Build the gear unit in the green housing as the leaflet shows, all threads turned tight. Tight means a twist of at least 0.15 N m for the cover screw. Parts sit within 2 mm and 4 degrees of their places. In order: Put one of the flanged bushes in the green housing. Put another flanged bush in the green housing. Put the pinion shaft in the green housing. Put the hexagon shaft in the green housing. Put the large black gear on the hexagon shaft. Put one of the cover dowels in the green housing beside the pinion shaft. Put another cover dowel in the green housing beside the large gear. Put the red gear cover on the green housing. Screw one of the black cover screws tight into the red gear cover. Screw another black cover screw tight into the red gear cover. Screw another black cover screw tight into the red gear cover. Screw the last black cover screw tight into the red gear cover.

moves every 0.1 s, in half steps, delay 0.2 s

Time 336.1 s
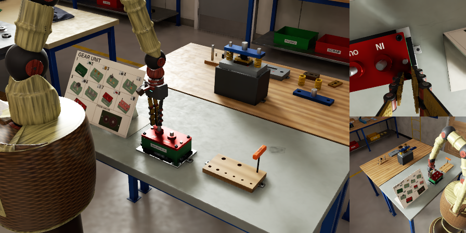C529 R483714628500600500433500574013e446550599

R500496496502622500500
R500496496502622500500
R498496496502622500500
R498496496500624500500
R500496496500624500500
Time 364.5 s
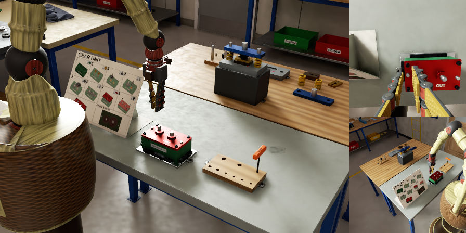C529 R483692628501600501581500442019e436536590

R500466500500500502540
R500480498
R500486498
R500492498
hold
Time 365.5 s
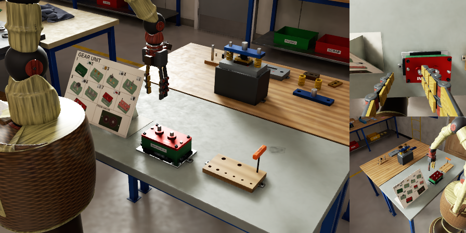C529 R483679628500600500581500442060e430529586

hold
hold
hold
hold
hold
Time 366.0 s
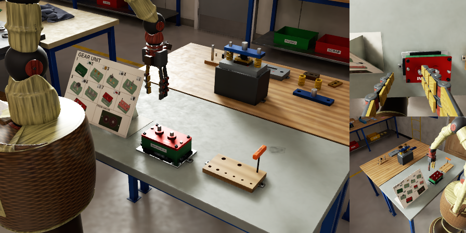C529 R483679628500600500581500442060e430529586

done
